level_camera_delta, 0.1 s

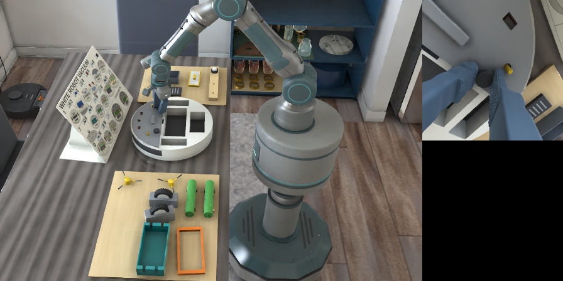R -201 1263 1602, -11 98 18, -49 -21 85, 22. Base. Camera 2103, 1 67 74, 100 -2 0

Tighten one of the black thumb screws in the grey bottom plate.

R500501499500500500515 B500500500
